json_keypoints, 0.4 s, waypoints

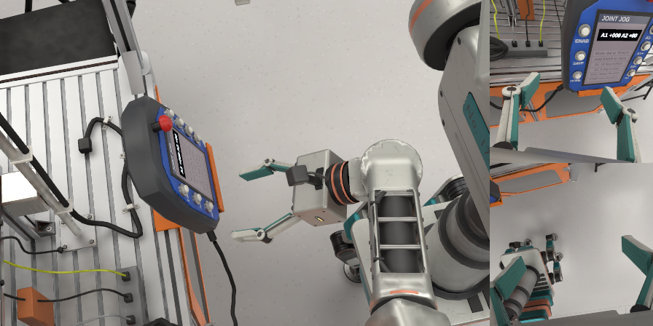R 453 -447 300, 0 0 -100, 0 -100 0, 144. L 516 -47 182, 75 -24 -62, -31 -95 0, 99. Camera 568 320 1078, -7 -44 -89, -98 20 -3
{"right": {"points": [453.0, -447.3, 420.1, 453.2, -365.2, 300.2, 452.8, -529.1, 299.9]}, "left": {"points": [426.7, -18.0, 256.0, 498.1, -103.8, 181.9, 534.5, 9.3, 181.4]}}

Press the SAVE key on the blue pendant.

{"right": {"points": [453.1, -447.2, 420.0, 453.3, -365.1, 300.1, 452.8, -529.1, 300.0]}, "left": {"points": [415.9, -1.0, 252.3, 480.3, -108.0, 178.1, 530.4, 47.8, 177.4]}}
